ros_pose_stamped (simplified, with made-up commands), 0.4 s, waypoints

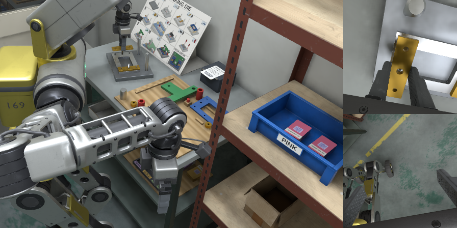R 275 -375 317, 0 0 -100, 0 -100 0, 110. L 263 653 76, 0 0 -100, 16 -99 0, 27. Base. Camera 153 -895 985, 19 74 -65, 98 -16 10
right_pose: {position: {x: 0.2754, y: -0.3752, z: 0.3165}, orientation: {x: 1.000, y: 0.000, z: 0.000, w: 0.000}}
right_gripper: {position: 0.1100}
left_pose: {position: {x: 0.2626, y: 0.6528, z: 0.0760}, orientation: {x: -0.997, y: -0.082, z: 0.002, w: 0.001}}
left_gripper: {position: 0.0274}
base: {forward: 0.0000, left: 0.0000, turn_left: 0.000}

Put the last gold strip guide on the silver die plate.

right_pose: {position: {x: 0.2753, y: -0.3753, z: 0.3165}, orientation: {x: 1.000, y: 0.000, z: 0.000, w: 0.000}}
left_pose: {position: {x: 0.2625, y: 0.6531, z: 0.0545}, orientation: {x: -0.997, y: -0.082, z: 0.000, w: 0.004}}
left_gripper: {position: 0.0000}
